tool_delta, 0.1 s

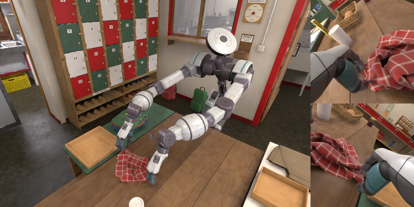R -188 851 878, -1 100 -2, -61 -2 -79, 30, tips 21 33 153, 30 83 155, 6 83 154. L 10 878 664, 5 99 10, 46 -11 88, 35, tips 21 -30 153, 30 -86 155, 6 -86 154. Base. Camera 902, 1 51 86, 100 -2 0

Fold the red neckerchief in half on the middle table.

R500500500500500500499t500500500i500500500m500500500 L502502502501501488501t500500500i500498500m500499500 B500500500
